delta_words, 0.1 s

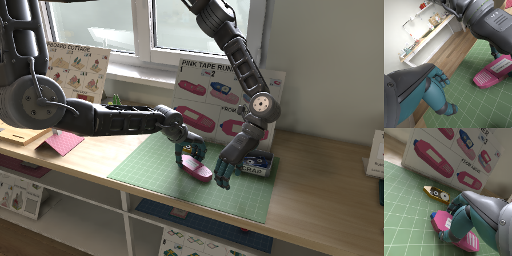R -2 570 805, 0 100 0, 70 0 71, 44, tips 15 14 124, 22 73 125, 4 73 124, -13 72 121. L 119 530 670, 0 100 0, 76 0 65, 56, tips 15 -11 124, 21 -83 126, 4 -82 125, -12 -83 121. Base. Camera 593, 1 48 88, 100 -2 0

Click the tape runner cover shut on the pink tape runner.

R left 1 down 10 near 1 tipaway 0 close 15t502537490i499482495m500491497r500496499 L right 0t500500500i500499500m500500500r500500500 B500500500
